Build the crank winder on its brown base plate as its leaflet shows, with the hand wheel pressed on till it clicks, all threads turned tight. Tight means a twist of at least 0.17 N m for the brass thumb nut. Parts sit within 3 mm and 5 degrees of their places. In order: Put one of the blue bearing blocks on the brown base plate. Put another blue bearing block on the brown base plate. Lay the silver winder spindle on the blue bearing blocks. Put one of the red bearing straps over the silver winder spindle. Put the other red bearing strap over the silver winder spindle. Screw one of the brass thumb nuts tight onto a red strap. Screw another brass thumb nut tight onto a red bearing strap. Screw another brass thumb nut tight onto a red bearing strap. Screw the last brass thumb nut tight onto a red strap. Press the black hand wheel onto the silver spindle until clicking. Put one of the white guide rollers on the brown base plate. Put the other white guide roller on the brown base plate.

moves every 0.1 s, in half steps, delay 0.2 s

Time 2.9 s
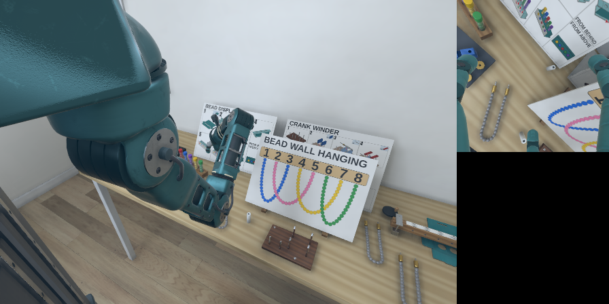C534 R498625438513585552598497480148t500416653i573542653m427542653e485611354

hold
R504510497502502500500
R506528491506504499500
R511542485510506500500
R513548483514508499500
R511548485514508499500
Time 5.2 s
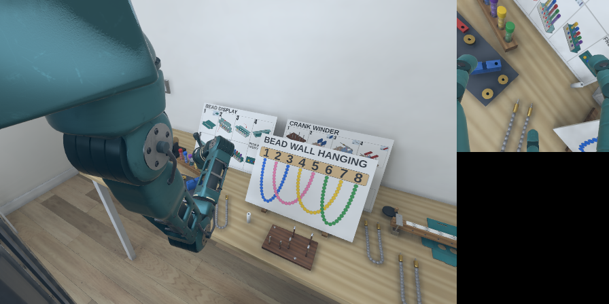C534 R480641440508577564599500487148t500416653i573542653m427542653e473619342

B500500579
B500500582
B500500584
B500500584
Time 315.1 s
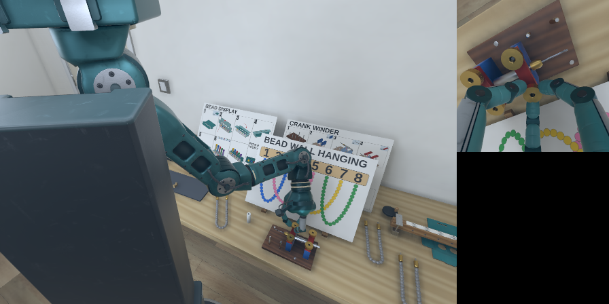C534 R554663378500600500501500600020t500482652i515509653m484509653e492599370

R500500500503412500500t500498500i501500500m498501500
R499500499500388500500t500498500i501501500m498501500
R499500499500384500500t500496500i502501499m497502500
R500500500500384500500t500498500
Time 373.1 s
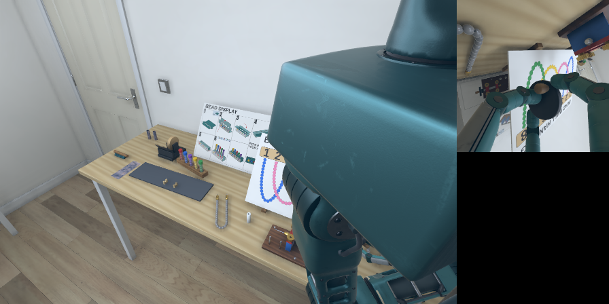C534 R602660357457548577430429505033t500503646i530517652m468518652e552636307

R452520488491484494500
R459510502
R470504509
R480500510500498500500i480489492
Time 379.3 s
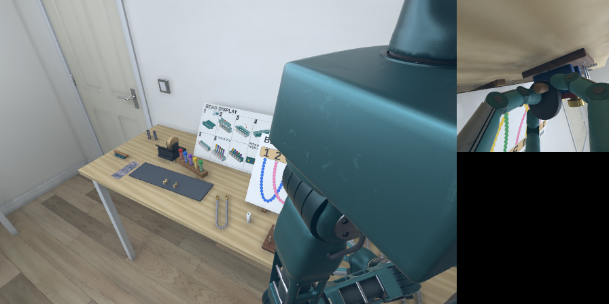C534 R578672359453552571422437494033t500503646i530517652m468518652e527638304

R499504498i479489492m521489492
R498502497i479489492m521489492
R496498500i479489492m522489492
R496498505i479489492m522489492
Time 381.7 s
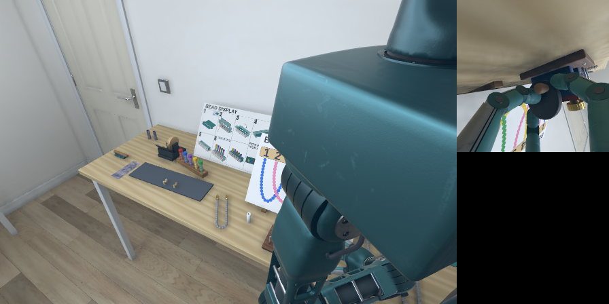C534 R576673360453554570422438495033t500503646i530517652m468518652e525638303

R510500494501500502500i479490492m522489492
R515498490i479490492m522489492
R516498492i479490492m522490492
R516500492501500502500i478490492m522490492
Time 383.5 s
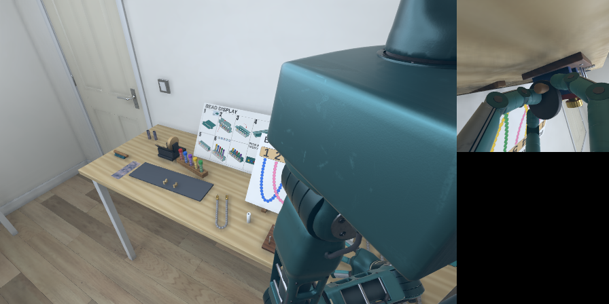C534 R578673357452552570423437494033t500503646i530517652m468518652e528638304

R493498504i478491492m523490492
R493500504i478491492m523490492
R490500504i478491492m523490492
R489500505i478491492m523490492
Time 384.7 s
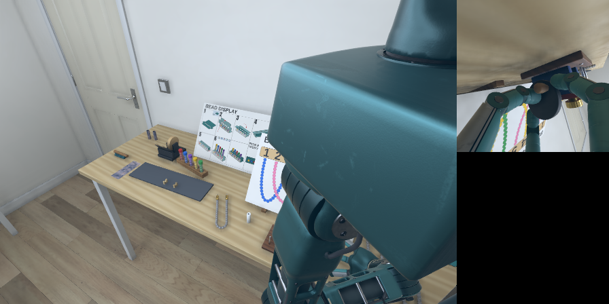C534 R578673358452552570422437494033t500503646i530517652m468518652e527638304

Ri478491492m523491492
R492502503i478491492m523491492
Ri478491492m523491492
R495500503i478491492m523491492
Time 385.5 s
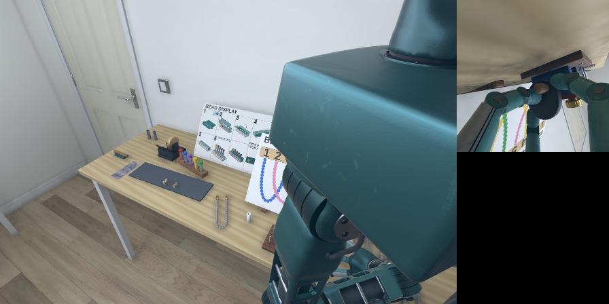C534 R578673358452552570422437494033t500503646i530517652m468518652e527638304

R497498499i478491492m523491492
R499498503i478491492m523491492
R502500503i478491492m523491492
R500500504i478491492m523491492
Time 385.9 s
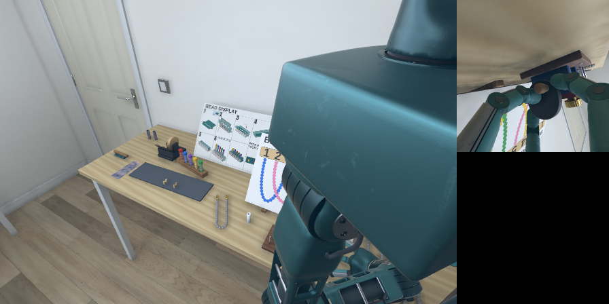C534 R578673358452552570422437494033t500503646i530517652m468518652e527638304

R497500502i478491492m523491492
R494500501i478491492m523491492
R495500503i478491492m523491492
R495500503i478492492m523491492
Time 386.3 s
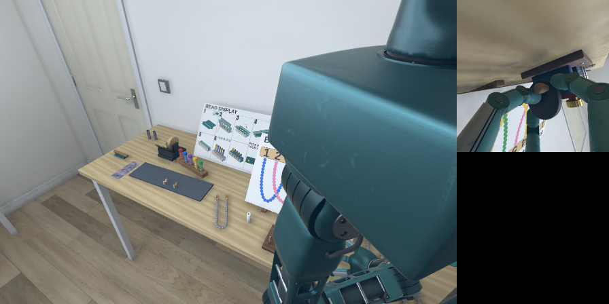C534 R578673358452552570422437494033t500503646i530517652m468518652e527638304

Ri478492492m523491492
R497502499i478492492m523491492
R497504502i478492492m523491492
R498504501i478492492m523491491
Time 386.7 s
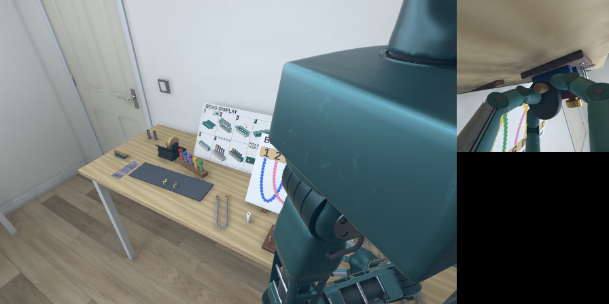C534 R578673358452552570422437494033t500503646i530517652m468518652e527638304

R498502497i478492492m523491492
Rt500503498i478492492m523491491
Ri478492492m523492492
R501498497i478492492m523492492
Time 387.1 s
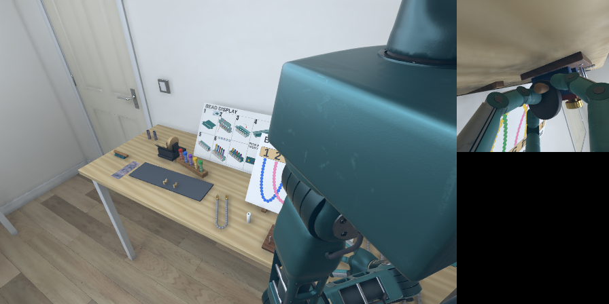C534 R578673358452552570423437493033t500503646i530517652m468518652e527638304

R499498498i478492492m523492492
R497498502i477492492m524492491
R493500504i477492492m524492491
R493500504i478492492m523492492
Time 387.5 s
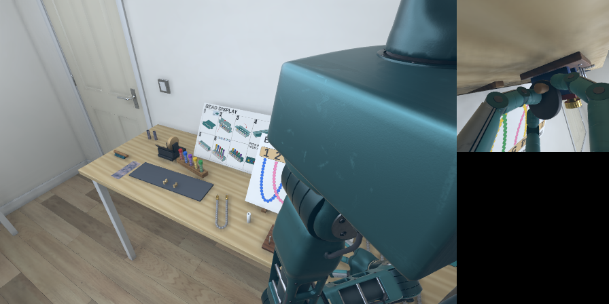C534 R577673358452552570422437494033t500503646i530517652m468518652e527638304

Ri478492492m523492492
Ri478492492m523492492
R496500500i478492492m523492492
R496498500i478492492m523492492
Ri478492492m523492492
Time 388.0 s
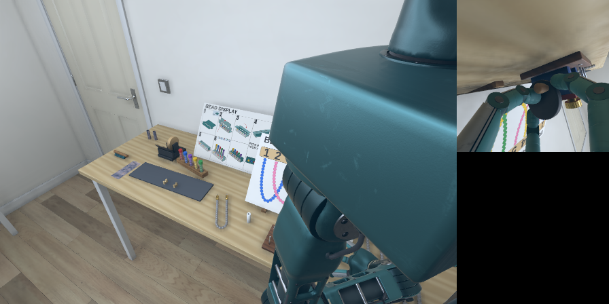C534 R577673358452552570422437494033t500503646i530517652m468518652e526638304

R499496503i478492492m523492492
Ri477492492m523492492
Ri477492492m523492492
R501498502i478492492m523492492
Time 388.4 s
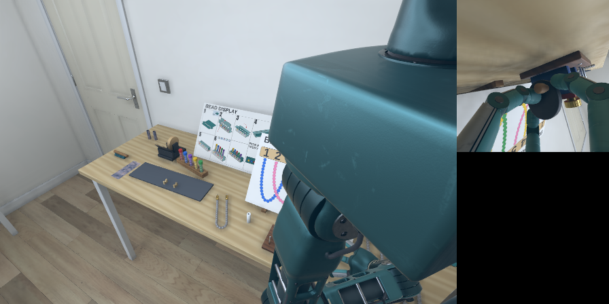C534 R577672358452552570422437494033t500503646i530517652m468518652e527638304

R499498503i478492492m523492492
R495500503i477492492m523492492
Ri477492492m523492492
Ri478492492m523492491
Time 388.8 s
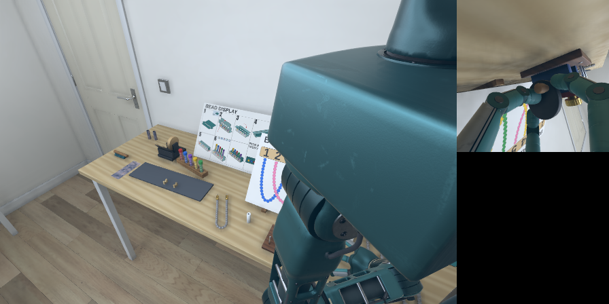C534 R578672358452552570422437494033t500503646i530517652m468518652e527638304

Ri478492492m523492491
R498502504i478492492m524492491
Ri478492492m523492492
Ri478492492m523492492
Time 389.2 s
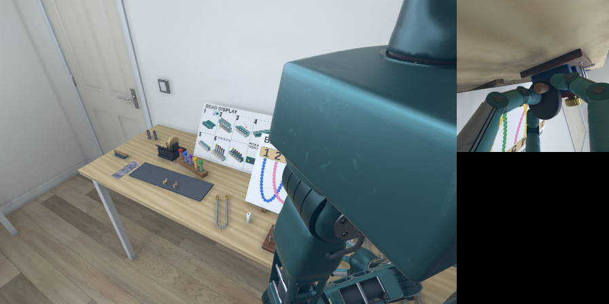C534 R578672358452552570422437494033t500503646i530517652m468518652e527638304

R501502502i478492492m523492492
R499504503i478492492m524492492
R498504504i477492492m524492492
R495500503i477492492m524492492
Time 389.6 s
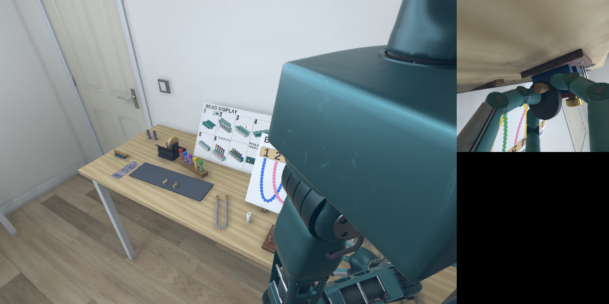C534 R578672358452552570422437493033t500503646i530517652m468518652e527638304

R494500501i478492492m524492492
R492502503i478492492m524492492
Ri478492492m524492492
R492500505i478492492m524492492
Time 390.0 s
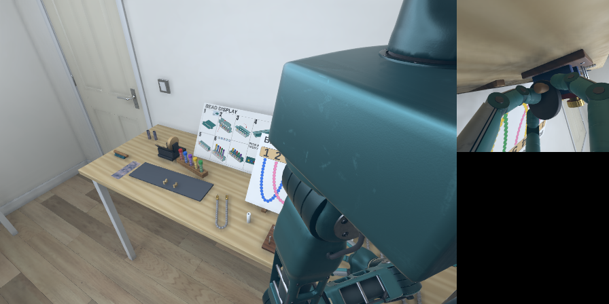C534 R578673359452552570422437494033t500503646i530517652m468518652e527638304

Ri478492492m524492492
R492500503i478492492m524492492
R494502502i478492492m524492492
Ri478492492m524492492
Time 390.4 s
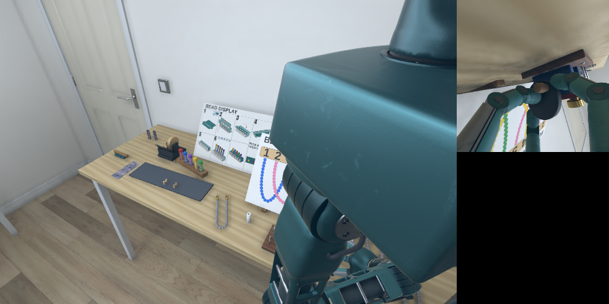C534 R578673359452552570422437494033t500503646i530517652m468518652e527638304

R495502503i478492492m524492492
Ri478492492m524493492
R493502504i478492492m524493492
Ri478492492m524493492
Ri478492492m524493492
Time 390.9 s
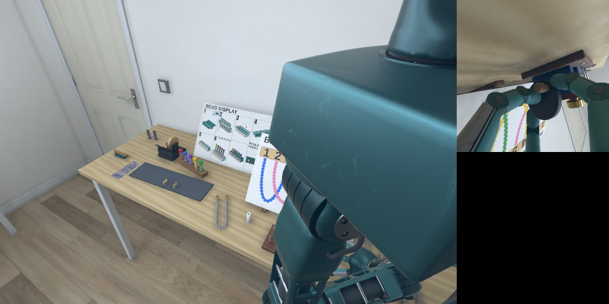C534 R578673359452552570422437493033t500503646i530517652m468518652e527638304

R496502500i478493492m524493492
Ri478493492m524493492
R494502501i478493492m524493492
R492502503i478493492m524493492
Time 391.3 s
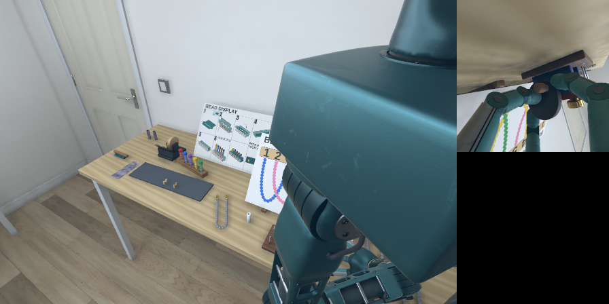C534 R578673359452552570423437493033t500503646i530517652m468518652e527638304

Ri478493492m524493492
R490500504i478493492m524493492
R491502501i478493492m524493492
R493504500i478493492m524493492
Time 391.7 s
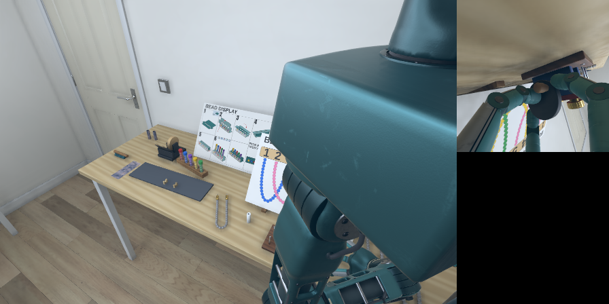C534 R578673359452552571422437494033t500503646i530517652m468518652e527638304

Ri478493492m524493492
R494500501i477492492m524493492
Ri477492492m524493492
R494500501i477492492m524493492
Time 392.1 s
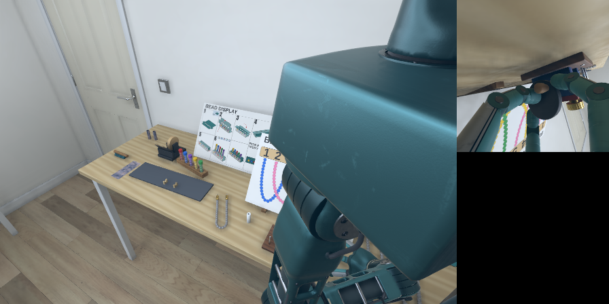C534 R577673359452552571423437494033t500503646i530517652m468518652e527638304

R494500501498500501500i477492492m524493492
R494500501498502501500i477492492m524493492
R496500500i477492492m524493492
R495500503500502500500i476492492m524493492
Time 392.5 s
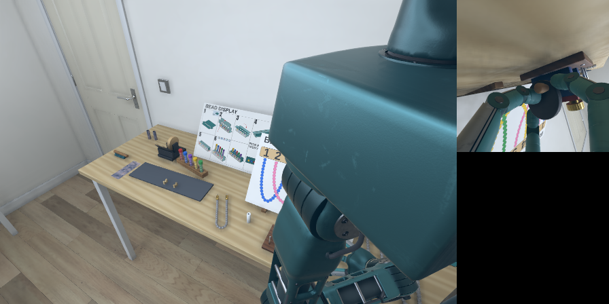C534 R577674359452552570423437494033t500503646i530517652m468518652e526638304

R495500503i477492492m524493492
R494500501i478493492m524493492
R492500503i478493492m524493492
Ri477493492m524493492
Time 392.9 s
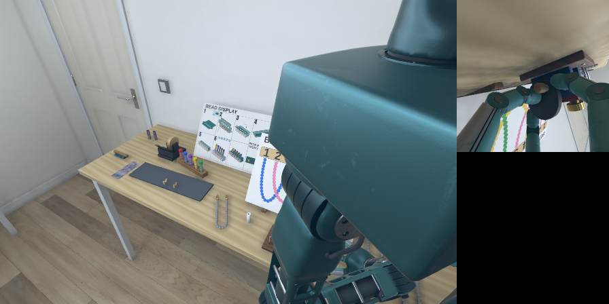C534 R576674359453553571423437496033t500503646i530517652m468518652e525638304

R493500504i477493492m524493492
R490500504i477493492m524493492
Ri477493492m524493492
R489500505i477493492m524493491
R492500505i477493492m524493491
Rt500503498i478493492m524493492
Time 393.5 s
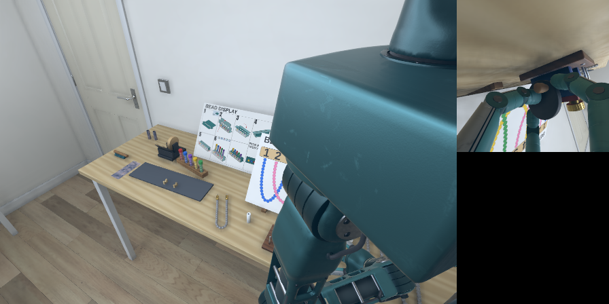C534 R576673359453553571423437496033t500503646i530517652m468518652e525637303

R497500502500500500500i478493492m524493492
Ri478493492m524493492
Ri477493492m524493492
Ri477493492m524493492
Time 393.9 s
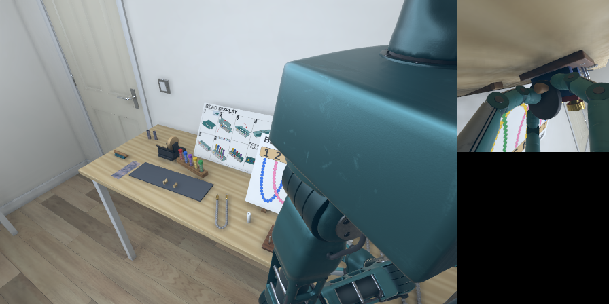C534 R576673359453553571423437496033t500503646i530517652m468518652e525638303

Ri477493492m524493492
Ri477493492m524493492
R494500501i477493492m524493492
R492500503i477493492m524493492
R492500505i477493492m524493492
R492500505i477493492m524493492
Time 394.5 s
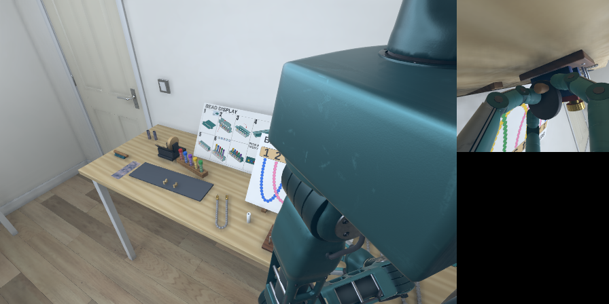C534 R576673360453553571423437496033t500503646i530517652m468518652e525637303

R489500505i477493492m524493492
R487500506i477493492m524493492
Ri477493492m524493492
R498500501500500500500i477493492m524493492
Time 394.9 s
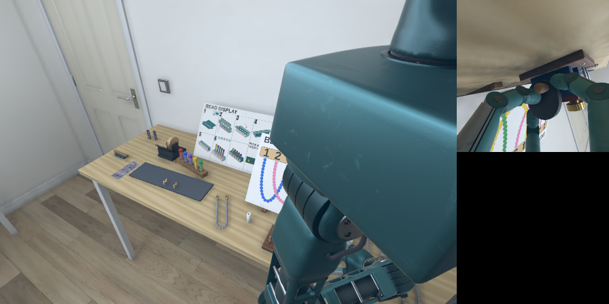C534 R576673360453553571422437496033t500503646i530517652m468518652e525637303

Ri477493492m524494492
R497500502t500502499i477493492m524494492
Ri477493492m524494492
Ri477493492m524494492
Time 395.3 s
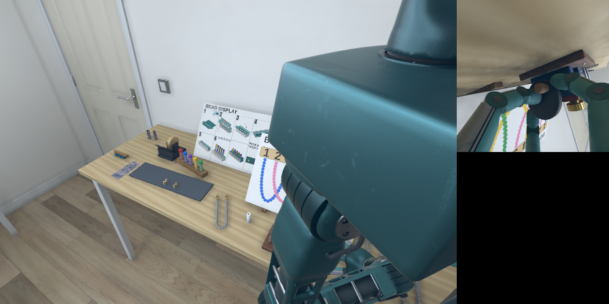C534 R576673360454553571422437496033t500503645i530517652m468518652e525637303

Ri477493492m524494492
Ri477493492m524494492
R495500503500498500500i477493492m524494492
R493502504503496501500i477493492m524494492
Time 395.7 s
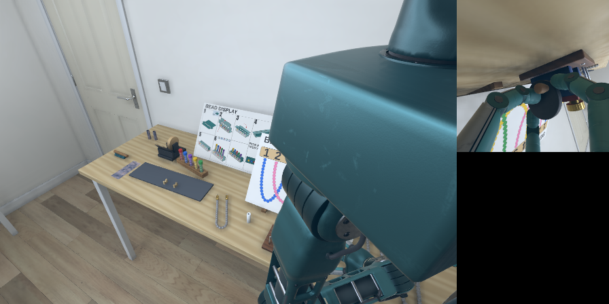C534 R576673360453553571422437496033t500502646i530517652m468518652e525637303

R493502504503496501500i477493492m524494492
R497502502i477493492m524494492
R499500498500498500500i477493492m524494492
R501500497i477492492m524494492
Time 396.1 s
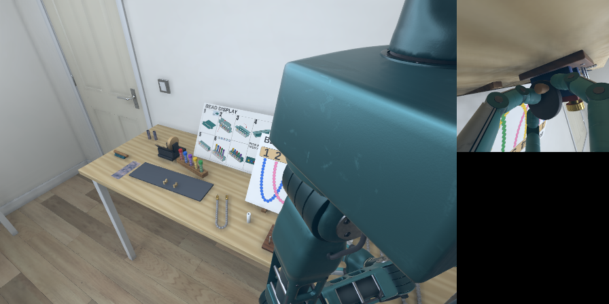C534 R576673360452552571422437494033t500503646i530517652m468518652e525638303

R503502498i477492492m524494492
R505502497i477492492m524494492
R505500497i476492491m524494492
Ri476492491m524494492
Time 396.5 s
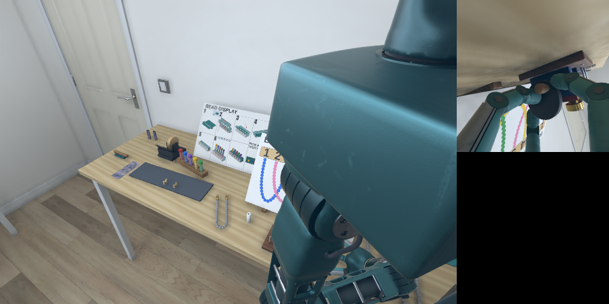C534 R576673360452552570423437493033t500503646i530517652m468518652e526638304

Ri476492491m524494492
Ri477492492m524494492
Ri477492492m524494492
Ri476492492m524494492
Ri476492492m524494492
R503500498i476492491m524494492
R508500495t500501500i476492492m524494492
R512500493i477493492m524494492
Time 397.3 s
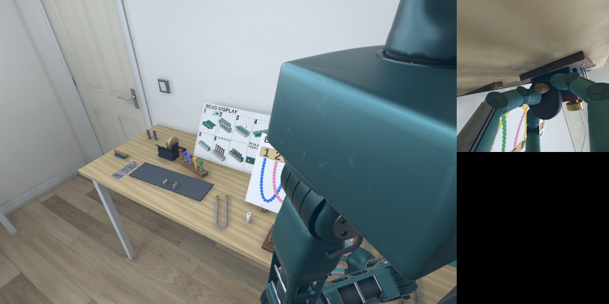C534 R577673359452552570423437494033t500503646i530517652m468518652e526638304

R513500494i477493492m524494492
R513500494i477493492m524494492
R512500493i477493492m524494492
R510500494i477493492m524494492
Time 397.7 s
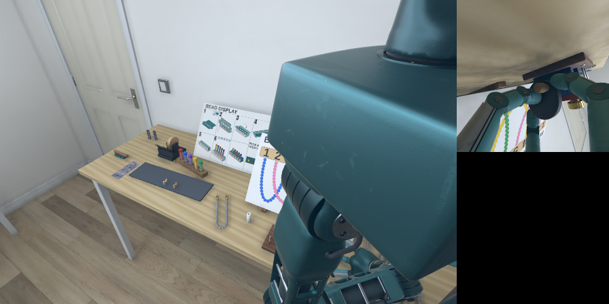C534 R579673358452552570423437493033t500503646i530518652m468518652e528638304

Ri477493492m524494492
Ri477493492m524494492
Ri477493492m524494492
Ri477493492m524494492
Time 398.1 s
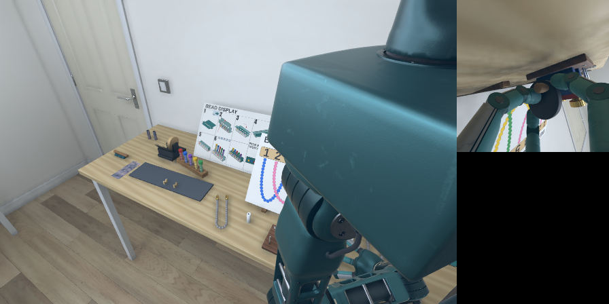C534 R581674357452552570423437493033t500503646i530518652m468518652e530638305

Ri477493492m524494492
Ri477493492m524494492
R498496501i477493492m524494492
R495494503i477493492m524494492
R492494503i477493492m524494492
R490498504i477493492m524494492
R492500505i477493492m524494492
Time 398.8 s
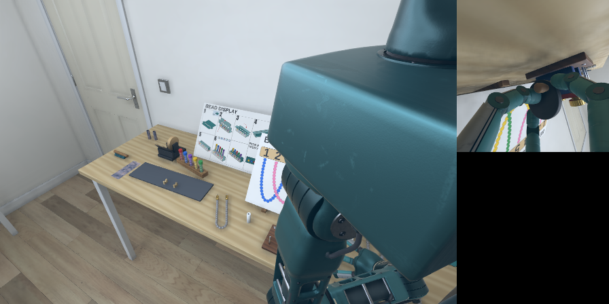C534 R580673357452552570423437493033t500503646i530518652m468518652e530638305

R493500504i477493492m524495492
R493500504i477493492m524495492
R495500503i477493491m524495492
R495500503i477493492m524495492
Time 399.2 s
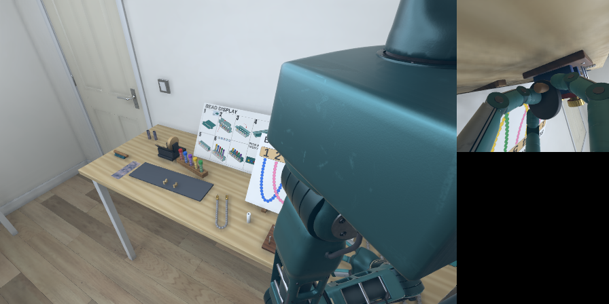C534 R579673358452552570423437493033t500503646i530518652m468518652e528638304

R494500501t501501499i477493492m524495492
R494500501t501501499i477493492m524495492
R492500503t501501499i477493492m524495492
R490500506i477493492m524495492
